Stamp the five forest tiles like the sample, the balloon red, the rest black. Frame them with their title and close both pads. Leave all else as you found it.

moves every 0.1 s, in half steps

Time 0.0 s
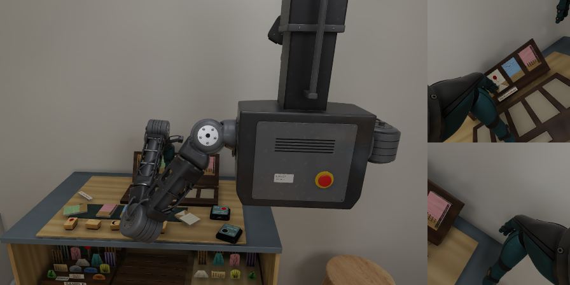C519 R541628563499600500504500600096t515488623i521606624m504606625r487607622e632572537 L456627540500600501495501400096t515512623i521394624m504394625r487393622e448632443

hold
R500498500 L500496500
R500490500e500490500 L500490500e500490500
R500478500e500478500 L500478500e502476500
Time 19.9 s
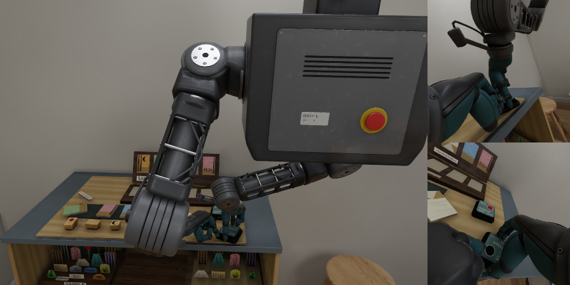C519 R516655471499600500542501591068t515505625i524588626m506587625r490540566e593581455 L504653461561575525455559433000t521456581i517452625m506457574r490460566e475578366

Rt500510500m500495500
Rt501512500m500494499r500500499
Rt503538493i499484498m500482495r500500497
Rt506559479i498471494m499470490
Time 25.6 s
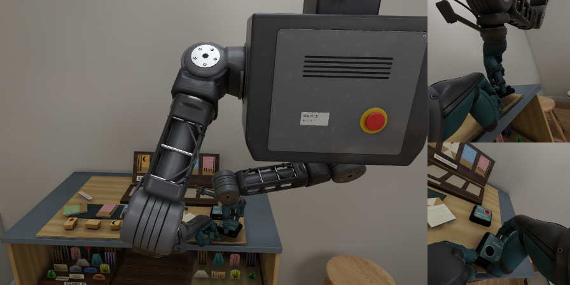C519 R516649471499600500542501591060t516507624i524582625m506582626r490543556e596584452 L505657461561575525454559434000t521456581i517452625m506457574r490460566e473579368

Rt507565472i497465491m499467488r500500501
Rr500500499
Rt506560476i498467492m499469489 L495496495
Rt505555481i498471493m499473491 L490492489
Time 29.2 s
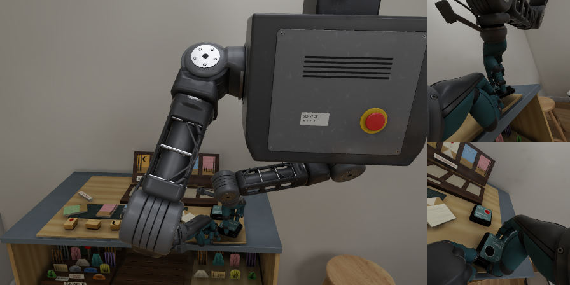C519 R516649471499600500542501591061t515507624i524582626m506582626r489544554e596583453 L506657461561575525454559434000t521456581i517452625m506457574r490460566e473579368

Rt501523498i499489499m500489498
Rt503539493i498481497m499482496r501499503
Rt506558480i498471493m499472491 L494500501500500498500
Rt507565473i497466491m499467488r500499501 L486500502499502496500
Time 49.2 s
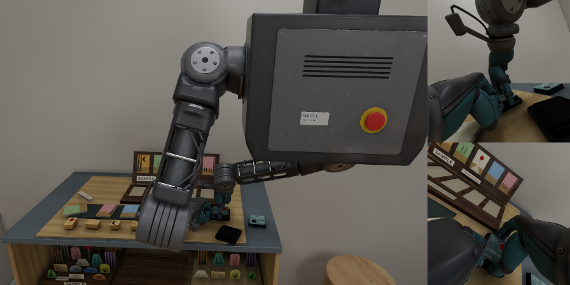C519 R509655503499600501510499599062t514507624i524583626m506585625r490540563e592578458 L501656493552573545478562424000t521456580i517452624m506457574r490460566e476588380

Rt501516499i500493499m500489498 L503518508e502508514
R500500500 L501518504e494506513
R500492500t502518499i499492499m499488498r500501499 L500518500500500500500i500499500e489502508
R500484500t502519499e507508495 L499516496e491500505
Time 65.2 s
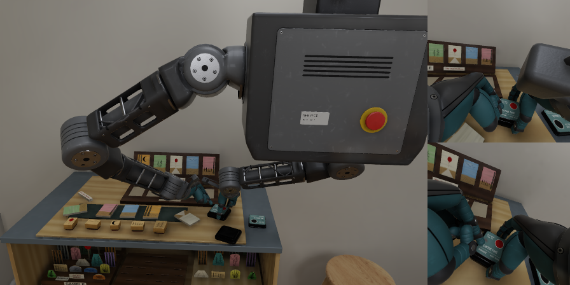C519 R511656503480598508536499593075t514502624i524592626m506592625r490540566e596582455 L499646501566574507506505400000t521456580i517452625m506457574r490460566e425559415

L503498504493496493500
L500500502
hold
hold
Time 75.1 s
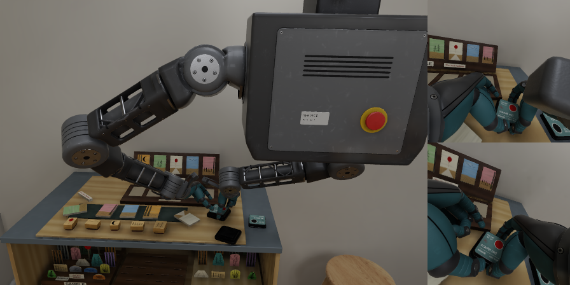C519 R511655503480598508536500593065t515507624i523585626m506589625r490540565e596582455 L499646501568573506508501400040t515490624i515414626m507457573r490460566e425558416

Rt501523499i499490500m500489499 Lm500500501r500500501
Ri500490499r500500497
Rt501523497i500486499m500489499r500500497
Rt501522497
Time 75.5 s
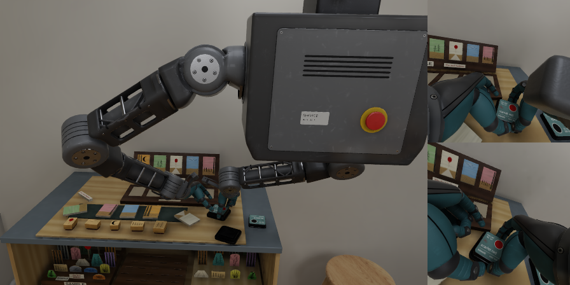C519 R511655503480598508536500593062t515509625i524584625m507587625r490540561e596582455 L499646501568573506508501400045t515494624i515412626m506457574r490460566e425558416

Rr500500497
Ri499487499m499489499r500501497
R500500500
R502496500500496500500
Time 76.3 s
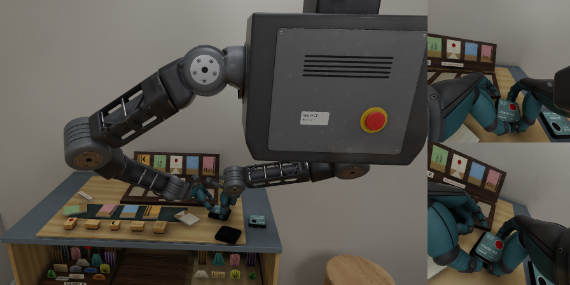C519 R512655502480598505524500597062t515509624i524584625m507586625r490542556e601582456 L501648501569573506507501400045t515494624i515412626m506457574r490460566e426560417

R508500497500472500500e538510501 L516516502500502502500
R508500497500474502500e536510497 L514516502
R506500497500478502500 L512514500500502500500
R506500497500482500500 L510512501
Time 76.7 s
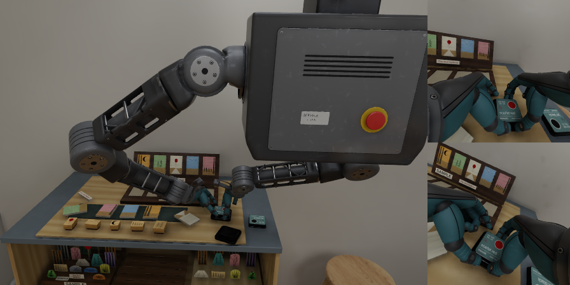C519 R513655501479598502506499600062t515509624i524584625m507586625r490544555e608583457 L504651501568573505505502400045t515494624i515412626m506457574r490460566e428563418

R504502499500488500500 L504506501
R502506500500492500500t503523498 L502502500
hold
hold
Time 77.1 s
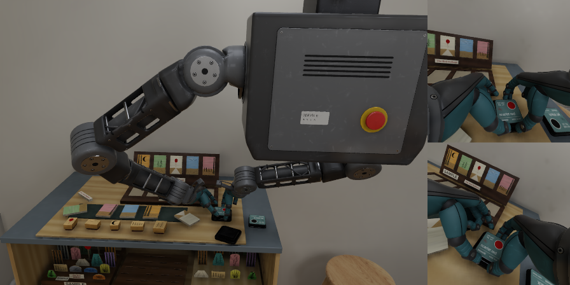C519 R514655501479598501501499600062t516508625i524584626m507586625r490544555e610583457 L505652502568573505505502400045t515494624i515412626m506457574r490460566e428564419

hold
Rt501520498i499489499m499491499 L504504499
Rt501508500i500495500m500496500 L506508499
R502504500498502500500t500499500i500501500m500501500 L510514499500502500500
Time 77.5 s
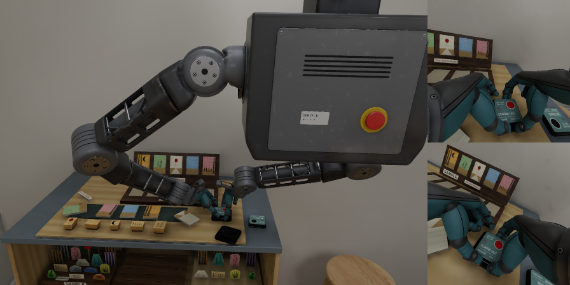C519 R514655501479598501501499600063t516508625i524584626m507586625r490544555e610583457 L506653502568573505505502400045t515494624i515412626m506457574r490460566e429564419

R500502498498504498500t500498500i500503500m500503500 L512516496
R500500498499506496500i500502500 L510512499
R500500498499508496500t500499500 L506508499
R500500498500506498500 L502504500
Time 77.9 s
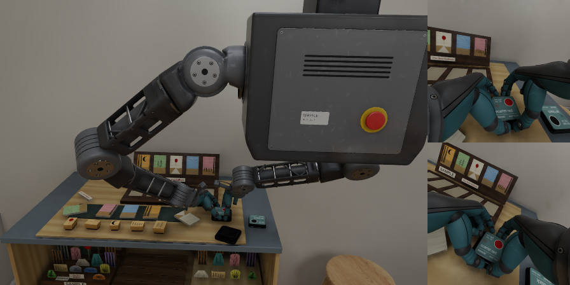C519 R514655501481598502505499600067t516506625i524587626m507589625r490544555e609583457 L507655501568573504504502400045t515494624i515412626m506457574r490460566e431567419

R500498498500504498500
hold
R498500500500502500500
R500500500m500498500
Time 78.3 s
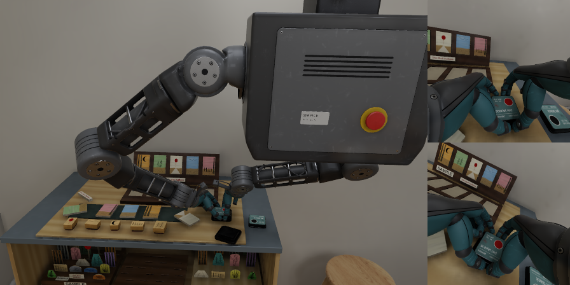C519 R514655501481598502507499600067t516506625i524587626m506589625r490544555e608583457 L507655501568573504504502400045t515494624i515412626m506457574r490460566e431567419

hold
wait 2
Rt499505500i500496500m500495501r500497511 Lt500499500
Rt499509500 Lt500492500i500506500m500500499r500500499
Rt500504500i500496500m500495500 Lt500499500i500500499m500499500r500500499
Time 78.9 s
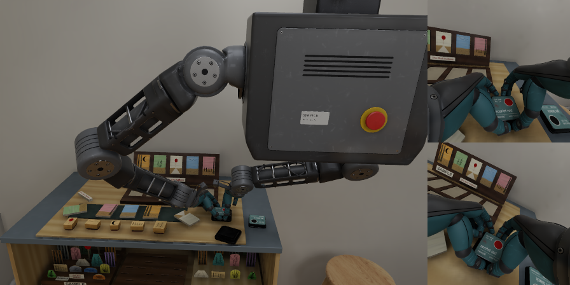C519 R514655501481598502507499600063t515507625i524585626m506586626r490541564e608583457 L507655501568573504504502400043t515493624i515413626m506457574r490460566e431567419

Rt501511500i499495500m500494499r500500502 Lt501490500i501508500m500500499r500500499
Rt503537493i498482498m499481496r500500498 Lt500501500i500499500m500500501r500500501
Rt505558479i498471494m499470491r500500497 L500500500r500500501
Rt506562474i498468493m499467489r500500497 L500502500t500501500i500499500
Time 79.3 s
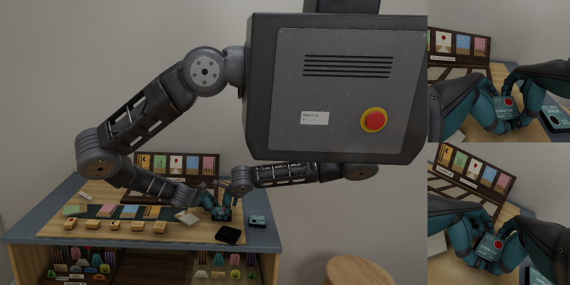C519 R514655501481598502507499600060t515510625i524584625m506587626r490541564e608583457 L507655501568573504504502400044t515493624i515413625m506456574r490460566e431567419

Rt507563472i498466492m499464488r500500497 L500506500500502500500
Rm499463487r500500497 L500510498
Rt507559476i497468493m499465489r500500497 L500512498500502500500
Rt506553481i497473495m499470491r500500497 L500516498t498499500
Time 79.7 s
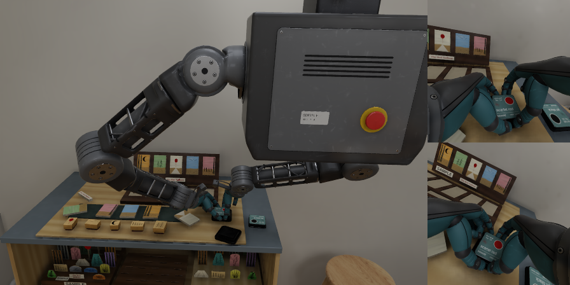C519 R514655501481598502507499600060t514510625i524583625m507587626r490541560e608583457 L507656501568573503503502400044t518494624i516413625m506456575r490460566e432568417

Rt505546486i498477496m499474493 L500518498500502500500i499501500
Rt504537491i499481497m499478495r500501497 L501520496t495498500
Rt504529495i499485499m499482497 Lt493497500
Rt503520497i499490499m499487497r500501497 Lt492496500i499505500
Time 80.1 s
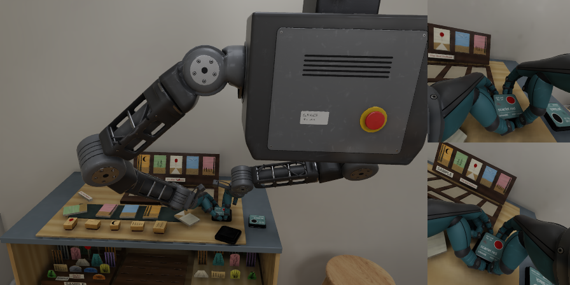C519 R514655501481598502507499600061t514509625i524584625m506586626r490541557e608583457 L507657502569573503502501400047t522495624i515410625m506456575r490460566e433570416

Rt503511500i499495500m500491499 Lt493486500i500515500m500500498r500500498
Rt503516499i500492500m500489498r500501498 Lt494475498i501526498m500500497r500500497
Rt504530496i499486499m499483497r499502500 Lt494470497i502530497m500500497
Rt506550485i498476496m499474493r500501501 Lt494473498i502527498m500500497r500500497
Rt503526497i499488499m499486498r500500501 L505508493t497487500i501513500m500500499r500500499
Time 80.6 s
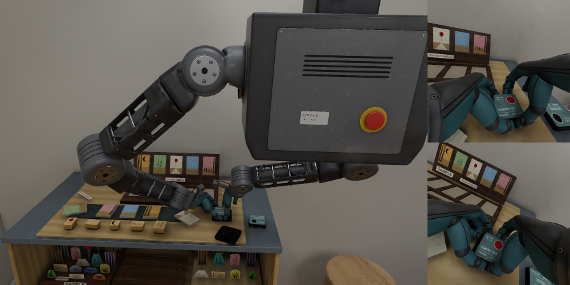C519 R514655501481598502507499600060t514509624i523583626m506586625r490543556e608584457 L507657502569573502502501400044t523494624i516412625m506456571r490460562e433570417

Rt500499500i500501500m500501500r501499500 L503498493t500501500i500499500m500500502r500500501
R502502498498500500500t500496500i500503500m500503500r500499499 L503492493502502502500t500502500i500499500m500500502r500500502
R502500498498500502500t500496500 L503488495501504504500
R502500500499498504500 L502488500501506508500
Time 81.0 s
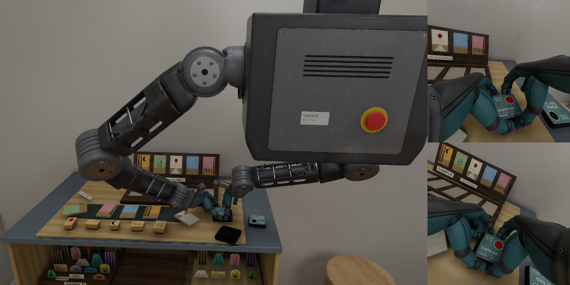C519 R514655500480598502507500600067t514505625i523586626m506588625r490542555e608584457 L507656501567574501500501400047t523495624i516410625m506456572r490460564e431567419

L501492504501510510500
R500498500500500502500 L503496504500514512500t497500500m500500501r500500501
R500498498500500502500i500501500m500499500r500499503 L500496502500516514500t495500500
Rt501500500r500499505 L497496505500514516500t494500500i499501500m500500501r500500501
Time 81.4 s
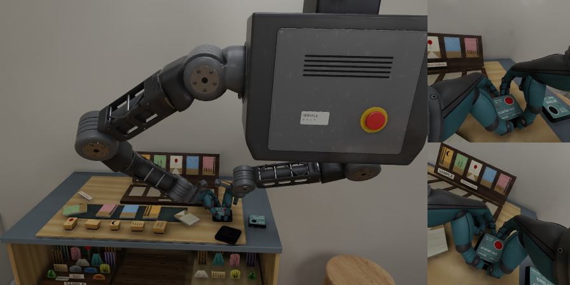C519 R514654501478598502506500600068t514505625i523587626m506588625r490541556e609584457 L507655501560580496490502400047t520495624i516411625m506456573r490460565e427559431

Rt501501500r500499507 L500498500500514514500t495500500m500500501r500500501
Rr500499506 L498498500500512512500
Rr500499506 L498500498499508508500
Rt500501500
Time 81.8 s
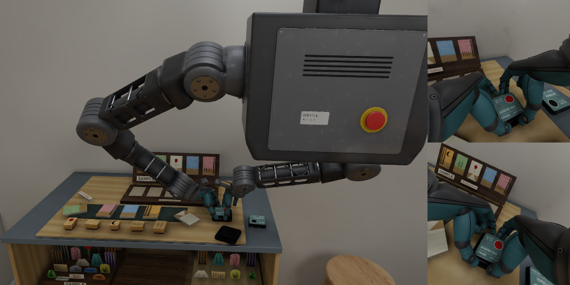C519 R514654501478598502506500600067t515505625i523587626m506588626r490540564e610584457 L506655501553584492484501401046t516495624i515412625m506456574r490460566e426553440

hold
L502500500500502500500
L500500500
hold
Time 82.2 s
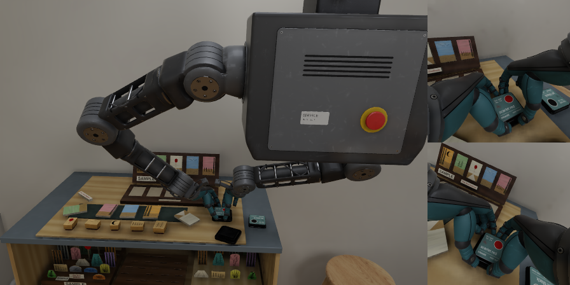C519 R514654501478598502506500600066t515506625i523587626m506588626r490540566e610584457 L507655501553584491483501402046t516495624i515412625m506456574r490460566e426553440

Lt499500500
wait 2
Rt500509500i500496500m500495500 L500500498t500494500i501504500
R500502498 L499500496t501478499i502521499m500500498r500500498
Rt500499500i500496500m500499500 L499502496t500492500i500507500m500501500r501500500
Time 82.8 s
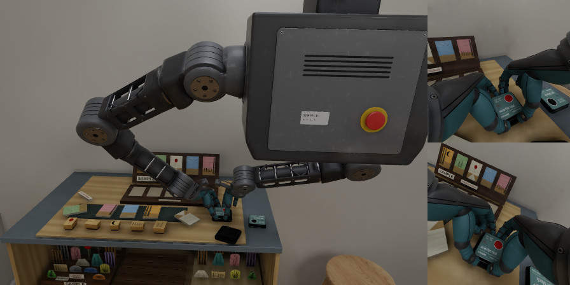C519 R514655501478598502506500600063t515508625i524585626m506587626r490540566e610584457 L506655501553584491483501402040t515491624i515415626m506456573r490460565e426553440

Rt501511500i500495500m500494499 L500504498t501485499i501516499m500500497r500500497
Rt503537493i499483499m499481496r500501498 L500506498t500488499i501513499m500500497r500500497
Rt506558479i498471495m499470491r500500497 L500512498t500487499i501514499m500500497
Rt507562473i497468493m499466489r500500497 L502516498t499490500i500511500m500500497r500500497
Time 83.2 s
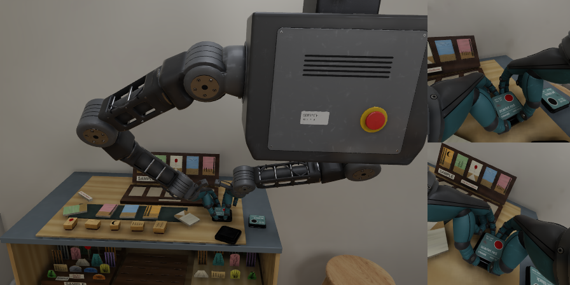C519 R514655500478598502506499600060t515510625i524584626m506587626r490540563e610584456 L506656501553584491483501402040t517491624i516415625m506457570r490460562e426554440

Rt507562472i497466492m499464488r500500497 L501520496t499492500i500508500m500500497r500500497
Rm499463487r500500497 L503524495t497499500i499500500m500500497
Rt507559475i498468493m500465488 L503528493t497498500m500500499r500499500
Rt506553480i499472495m500469491r500501497 Lm500500502r500499502
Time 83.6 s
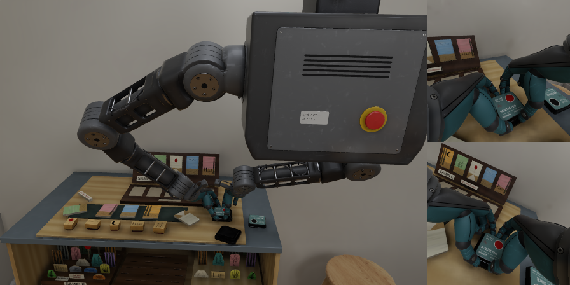C519 R514654501478598502506499600060t514511625i523584626m506587626r490540560e610584456 L506656502554584492483502402043t519495624i517417625m506457567r490459560e427555439

Rt505546485i499476496m500473492 L505526489m500500503r500500503
Rt504538490i499480497m500477494r500501497
Rt504530494i499485498m500482496r500501497 Lm500500503r500500502
Rt503521497i499490499m500486497 L504526487
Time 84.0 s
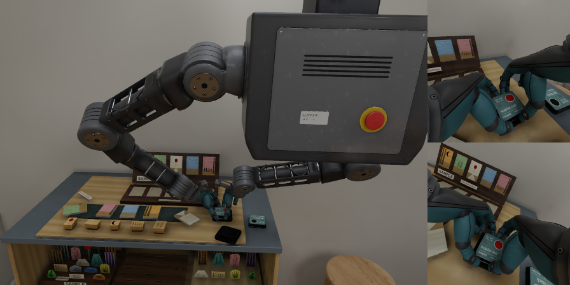C519 R514655501479598502506499600060t514510624i524584625m507587626r490542556e610584456 L506656502554584492483502402043t520495624i517417625m506457571r490459563e427556438

R499498496t503512499i499494500m500490498r500501498 L504528485
R499496496t503518498i499491499m499487497r500501499 L506530483
R501490496t504530495i499485499m499481496r500501500 L505532481
R501486496t506547486i498476496m499473492r500500501 L505534481
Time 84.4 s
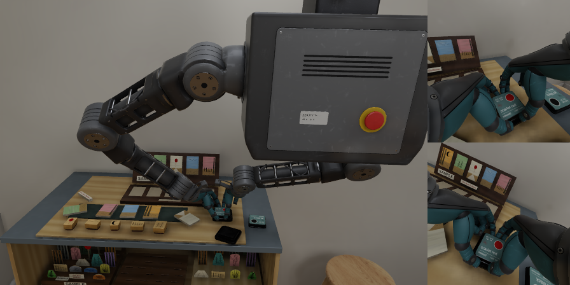C519 R514654501478598502506499600058t514511624i524583625m506585626r490543555e610584457 L506657502554584493483502402042t521494624i517416625m506457572r490459563e427556438

R501482496t509561474i497467493m499465488
R508490497t506552477i498475494m499472491
R506490497t505546481i498479495m499475492r500501500
Rt504537486i499484496m500479494r500501499
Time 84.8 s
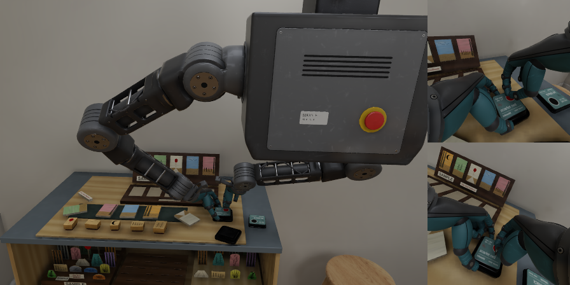C519 R514651501478598502506499600000t518553613i522560621m505566621r490543556e611584457 L507657502554584492482502402043t521494624i518416625m506457572r490459563e427556437

Rt498470509i502518505m501499501r500498508
Rt497462512i502517504m501517506r500498508
hold
R504500497t499486502r500499504
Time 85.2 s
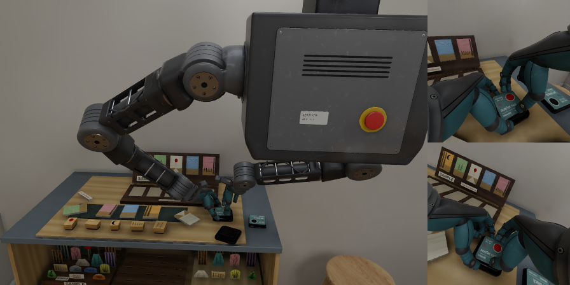C519 R514651501478598502506500600044t515518624i524577626m506578625r490541564e611584457 L507657502554584492483502402042t522493624i518416625m506457572r490459563e427556437

Rr500499503
R504502497t500498500 L503502495500500500500
hold
hold
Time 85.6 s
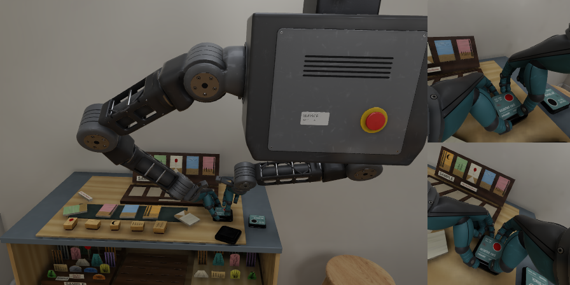C519 R514651500478598502506500600048t515515624i524578626m506579625r490540566e611584457 L507656501555583493483503402042t519492624i515414625m506457572r490459563e427556437

L500506500t497498500r500501501
hold
Ri499501500 Lt497495500i500505500
Rt500496501i499506501m499493497 Lt498494500m500500498r500499498
Rt500487501i496516501m499476484 Lm500500497
